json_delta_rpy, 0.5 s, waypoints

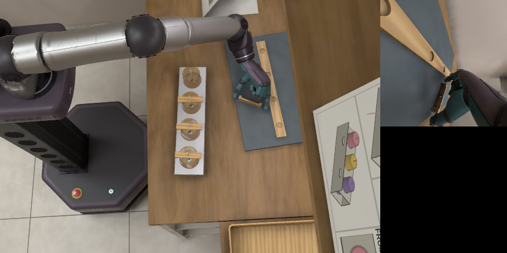R 675 -33 823, -32 -64 -70, 89 -45 0, 63, tips 15 -6 124, 15 100 125, 6 44 74, -10 40 66, -21 39 59. Base. Camera 557 -516 2010, -6 33 -94, 100 -5 -8

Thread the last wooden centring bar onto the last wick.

{"arm": {"position": {"x": -2.1, "y": -4.1, "z": 4.8}, "rotation": {"roll": 33.5, "pitch": -15.3, "yaw": -4.6}, "grip": 0.66, "thumb": {"thumb_x": 0.0, "thumb_y": -0.1, "thumb_z": 0.0}, "index": {"index_x": 0.0, "index_y": -0.2, "index_z": 0.0}, "middle": {"middle_x": 0.0, "middle_y": 0.0, "middle_z": 0.1}, "ring": {"ring_x": -0.1, "ring_y": 0.2, "ring_z": -0.4}, "little": {"little_x": -0.5, "little_y": 0.2, "little_z": 0.1}}, "base": {"forward": -0.1, "left": -0.2, "turn_left": 0.0}}
